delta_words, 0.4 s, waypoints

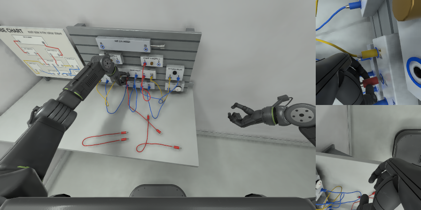R 303 414 299, -74 15 66, 2 98 -20, 15, tips 14 20 91, 14 58 92, 5 37 62, -9 34 55, -18 33 50. L -174 468 579, 77 44 47, 48 -88 2, 1, tips 14 -30 89, 15 -48 92, 6 -38 53, -9 -36 47, -18 -35 43. Base. Head 0 52. Camera 613, 0 78 62, 100 0 0

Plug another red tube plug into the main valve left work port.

R right 0 tipaway 0 close 1t500500500i501500500m500499499r500500500l500500500 L up 2 away 10 tipaway 0 close 1t504482489i504518487m500500500r500500500l500500500 E500499
